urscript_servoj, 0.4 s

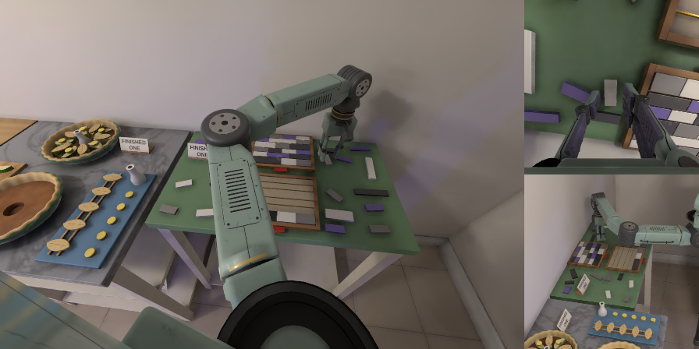R joints -43 97 86 83 83 94 113, 805 6 838, -1 0 -100, -44 90 0, 38. Torso joints 586. Base. Head 22 48. Camera 229 29 1314, 62 25 -74, 37 -93 0
servoj([-0.7440, 1.6975, 1.5095, 1.4521, 1.4474, 1.6491, 1.9715])
rq_move(175)
set_torso([0.586])
set_base([0.000, 0.000, 0.0000])
set_head([0.3770, 0.8382])

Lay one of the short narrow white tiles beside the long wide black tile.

servoj([-0.7452, 1.6976, 1.5118, 1.4618, 1.4548, 1.6431, 1.9653])
